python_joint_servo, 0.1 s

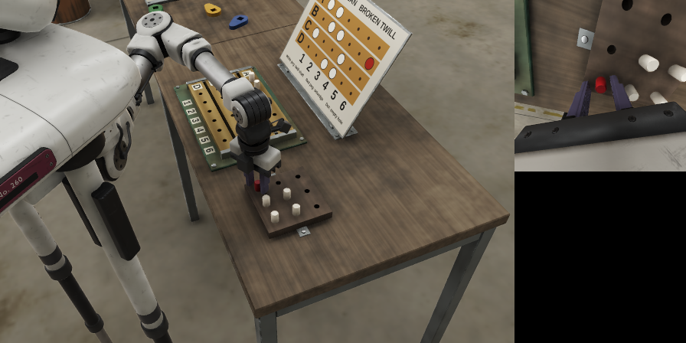R joints -21 100 85 137 79 86 73, 457 -243 900, 0 0 -100, -15 -99 0, 33. Torso joints 594. Base. Camera -183 -671 1722, 58 39 -71, 51 -86 -5
arm.servo_j([-0.374, 1.747, 1.481, 2.393, 1.385, 1.502, 1.268])
arm.gripper.move(0.033)
torso.move(0.594)
base.move(0.000, 0.000, 0.000)

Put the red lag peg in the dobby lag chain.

arm.servo_j([-0.367, 1.749, 1.483, 2.388, 1.379, 1.506, 1.267])
arm.gripper.move(0.000)
